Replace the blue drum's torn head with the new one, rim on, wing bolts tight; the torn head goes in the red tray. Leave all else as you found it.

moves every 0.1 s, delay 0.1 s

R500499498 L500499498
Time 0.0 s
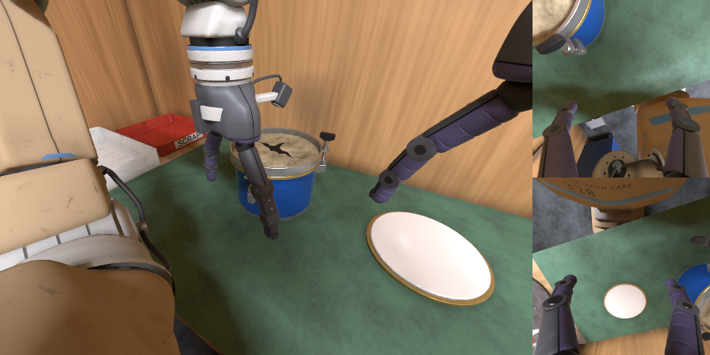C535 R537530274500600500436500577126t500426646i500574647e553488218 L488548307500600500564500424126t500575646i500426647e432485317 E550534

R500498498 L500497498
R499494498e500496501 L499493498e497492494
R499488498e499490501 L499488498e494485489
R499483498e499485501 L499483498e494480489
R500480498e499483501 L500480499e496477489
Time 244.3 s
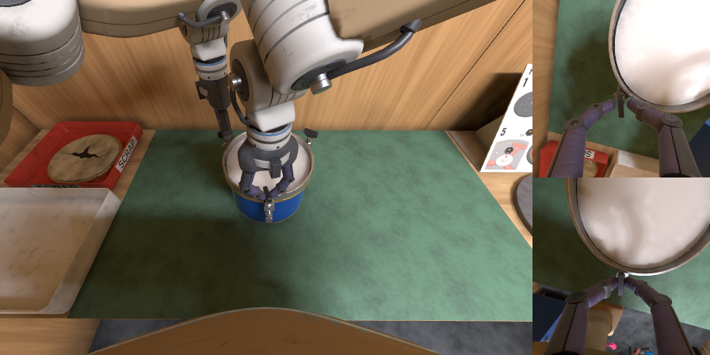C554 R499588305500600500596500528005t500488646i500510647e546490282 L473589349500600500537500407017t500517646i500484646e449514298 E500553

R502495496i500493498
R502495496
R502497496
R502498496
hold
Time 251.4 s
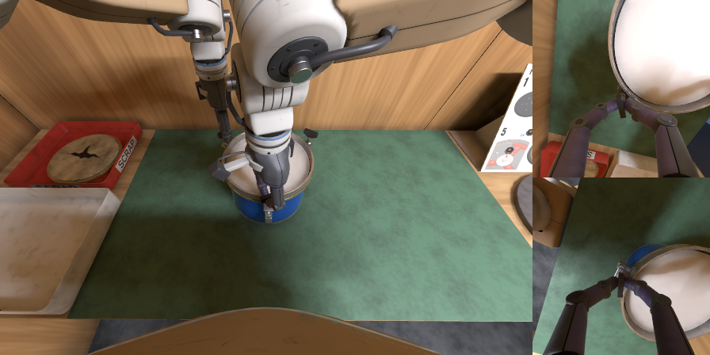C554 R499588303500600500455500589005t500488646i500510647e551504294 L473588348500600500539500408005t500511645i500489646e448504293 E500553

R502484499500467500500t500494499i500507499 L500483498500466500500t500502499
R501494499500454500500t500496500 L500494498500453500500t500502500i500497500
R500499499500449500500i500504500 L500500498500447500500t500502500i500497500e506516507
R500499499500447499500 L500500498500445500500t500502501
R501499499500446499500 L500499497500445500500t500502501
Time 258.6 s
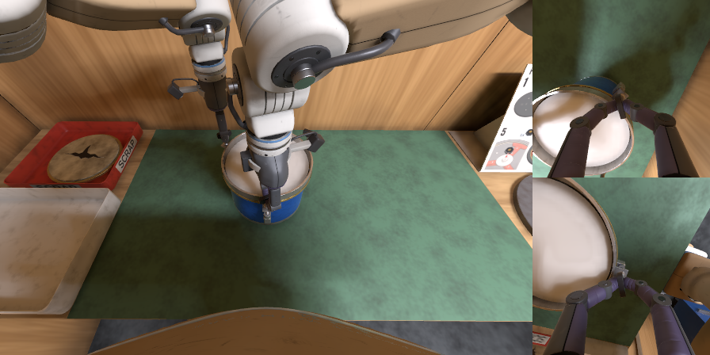C554 R500589303500600500519500402000t500491644i500508645e551502293 L472590348501600499483501599001t500508645i500491645e447509296 E500553

R500498500500553500500 L500498497500555500500e503502500
R500498500501554500500e499499499 L500497497501556500500e503502500
R500498500501555500500 L500498497501557500500e503503501
R501498500501554500500e499499499 L500498497500556500500
R500498500500554500500 L500497498500555500500e504501500
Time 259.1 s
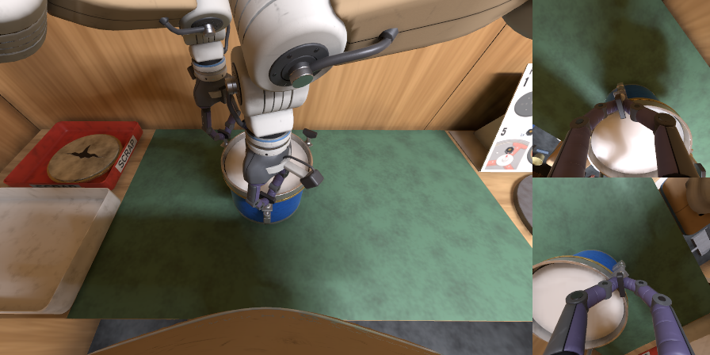C554 R499589303500600500428500431000t500491644i500508645e551503293 L472590349500600500576500565001t500508645i500491645e447509296 E500553

R500498500500554500500e498499499 L500497497500555500500e503503500
R500498500500554500500 L500498498500556500500e502503501
R501498500501554499500e499499499 L500498497500557500500e502502500
R501498500501554500500 L500497498500556500500
R501498500500554500500e500501500 L500498498500556500500
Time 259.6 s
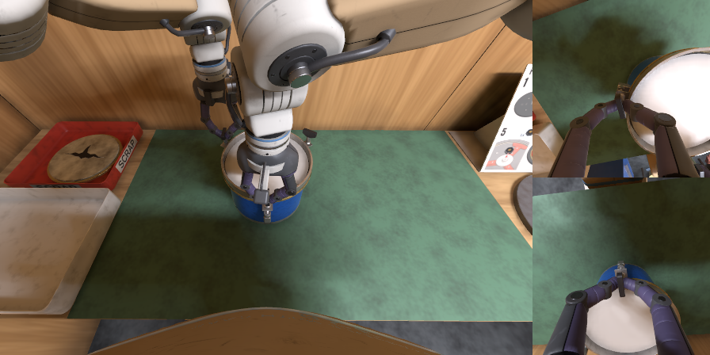C554 R499589303500600500403500523001t500491644i500508645e550503293 L472590349500600499595500468001t500508644i500491645e447508296 E500553

R501498500500555500500e499500500 L500497498500556500500
R501498499500552499500 L500497498500553500500
R500498499500539500500 L499498498500540500500
R500498499500525500500 L500498498500526500500
R501498499500514500500 L500497498500514499500
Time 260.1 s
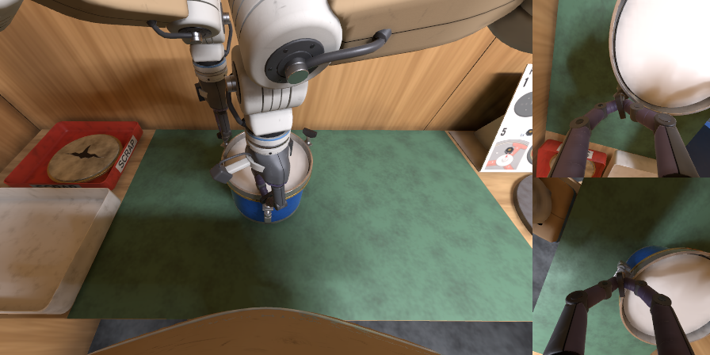C554 R499589303500600499455501589001t500491644i500508645e551505295 L472590348499600500535500406001t500508644i500491645e448504294 E500553

R501498499500506500500 L500497497501506499500
hold
L500498498500500500500
hold
hold
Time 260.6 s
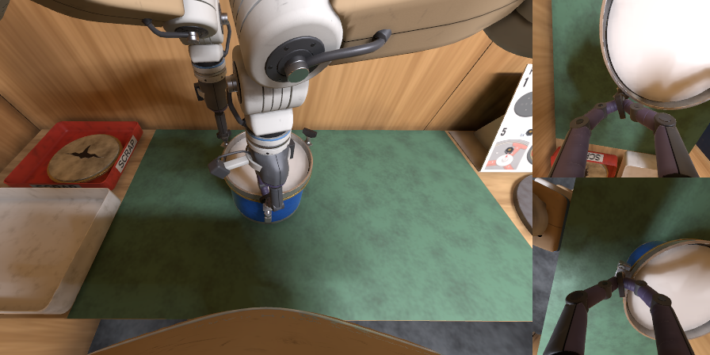C554 R499589303500600499463501593001t500491645i500508645e551506295 L472590348500600501526501404001t500508644i500491645e446504294 E500553

hold
R500497499t500529482i500459469 L500497499500496500500t500472482i500542469
R500496499500499500500t500511495i500484492 L500494499500491500500t500490495i500517492
R500492499500495500500t500499500i500501500 L500486499500486500500t500501500i500499500
R500488498500489500500t500497500i500503500 L500478499500481500500t500503500i500497500
R500486498500485500500t500496500i500504500 L500481498500467500500t500504500i500496500
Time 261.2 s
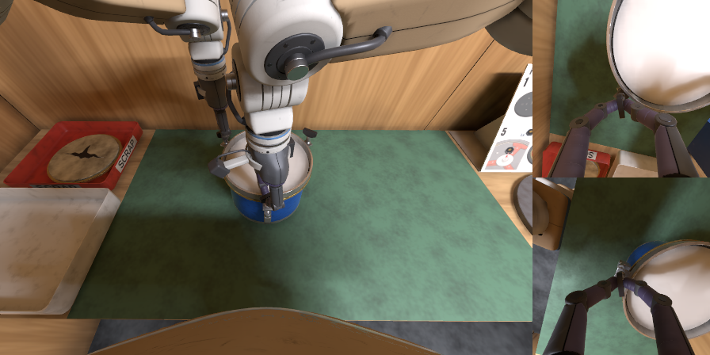C554 R499588303500600499460501592004t500489645i500509646e551505294 L472588348500600500538500407004t500510645i500490646e447503293 E500553

R501486498500483500500e500488493 L500493498500453500500
R501486499500482500500t500499500i500503500e500487492 L500500499500447500500t500504500i500497500
R501487499500479500500t500499500i500503500e499486490 L500500499500445500500t500503501i500497500e509519507
R501492499500468500500t500499500i500503500e498488491 L500499498500446500500
R500496499500455500500t500498501e498490492 L500499497499446500500t500502501
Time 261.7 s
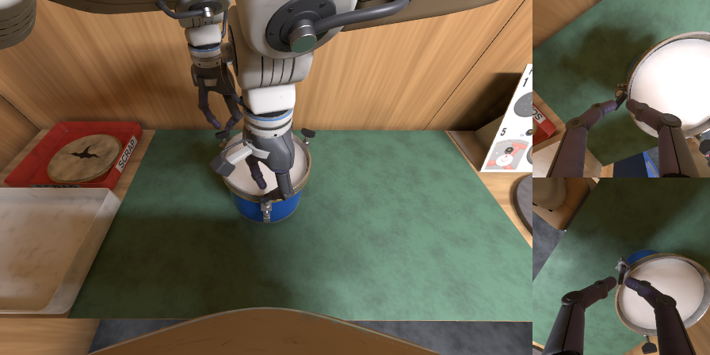C554 R499581303500600500433500574012t500485645i500514646e551498291 L472583349500600500594500465014t500515645i500485646e449507295 E500553

R500498499500450500500e497491493 L500499497500447500500e507508501
R501499498500448500500 L500500497500446501500e503502500
R500499498500447500500 L499499497500446501500e502502500
R500499499500447500500 L500499497500445500500e502502500
R501499499500447500500 L500499498500445500500e500501500
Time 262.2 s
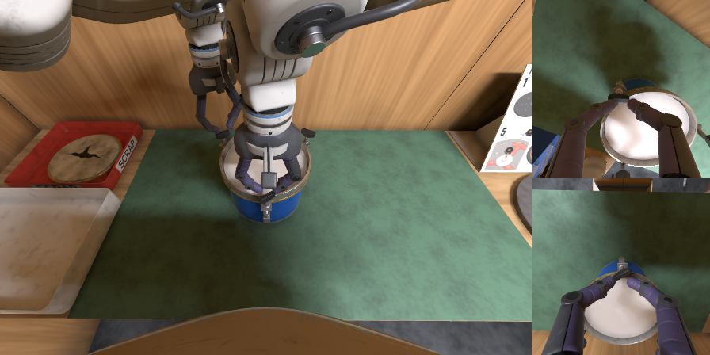C554 R499581303500600500400500492016t500483646i500516646e550493286 L472583349500600499579500561017t500517646i500484646e451510296 E500553

R501498499500448500500 L499499498500446500500e501503501
R500498499500447500500 L500499498500445500500e501503501
R501499500500450500500 L500499498501445500500e500502501
R506499510500461500500 L499499497501445500500e501502501
R513499521500475500500 L499499497500446500500e500503501
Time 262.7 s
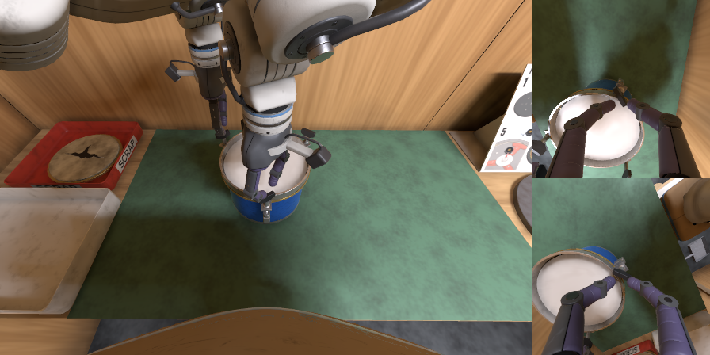C554 R500581304501600500450500413016t500483646i500516646e549488281 L472584349500600500490500599017t500517646i500484646e450510296 E500553

R518499529500481501500 L500499498500445500500e502502500
R520500533501482501500 L501499498500446500500e503502500
R523499538501482500500e506510512 L500499498500445500500e502502500
R525499542501482500500e506516517 L499499497500444500500e501502500
R525500543501482500500e504520518 L499499497500445500500e501502500
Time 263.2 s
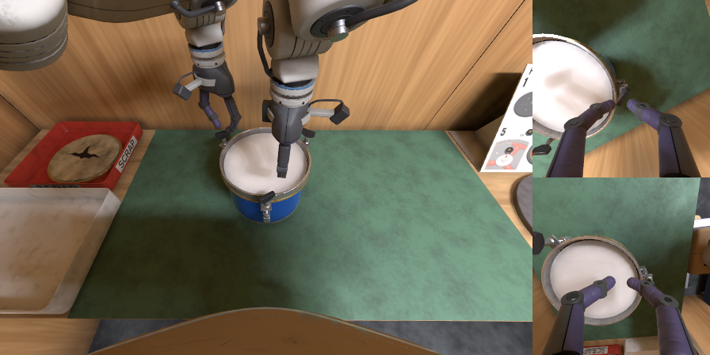C554 R509581320500600500488500401016t500483646i500516646e552490284 L472584349500600500410500544017t500517646i500484646e450510296 E500553

R525500542501482499500e500521517 L500499498500446499500e502503501
R523499539501482499500e495521515 L500499498500446499500e502503501
R521499536501482500500e492521512 L499499497500445500500e502502500
R518500529501482500500e490521510 L499499497500446500500e503503500
R515499524501479500500e489519508 L500498497501446500500e503503500
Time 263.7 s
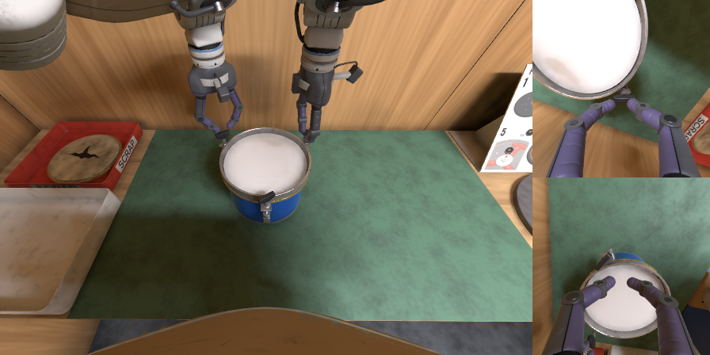C554 R521581343500600500522500402016t500483646i500516646e552499292 L472584349500600500416500446017t500517646i500484646e450510296 E500553

R509499514501468500500e492511504 L500499497500445500500e503503501
R503499504501455500500e496504502 L499499497500444500500e503504501
R500499498501448500500e498502501 L499499497500445500500
R500499498501448500500e498503501 L499501497500448500500e505509502
R500499498501448500500e498503501 L500510497500460500500
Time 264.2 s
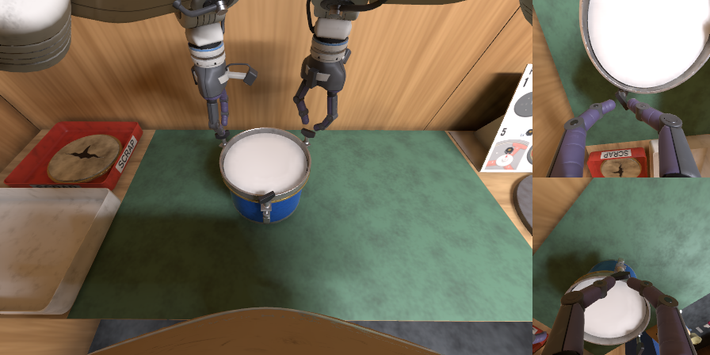C554 R525581350499600500578500437016t500483646i500516646e550503294 L472583349500600500501500400017t500517646i500484646e451511296 E500553

R500499498500447500500e498503501 L499516498501475500500
R500499498500446500500e498503501 L499513498501488500500
R500499498500447500500
R500498498500448500500
R501499498500450500500 L499499496500500500500
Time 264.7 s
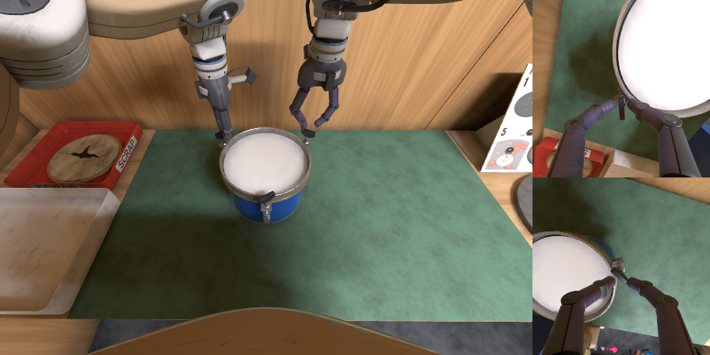C554 R525582350500600500595500530016t500483646i500516646e550503293 L472589349499600500543500410017t500517646i500484646e450514297 E500553

R500504498500462500500
R500509498500474500500
R500511498500481501500
R501510498500483501500 L500499497
R501508498500490500500
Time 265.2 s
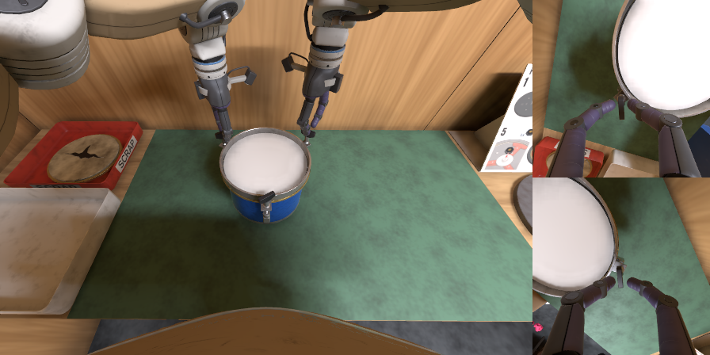C554 R525585350500600499558501581016t500483646i500516646e550504294 L472589349499600500543500410017t500517646i500484646e450514297 E500553

R500506498
R500503499
R500501498501500500500
hold
R500498498500500500500
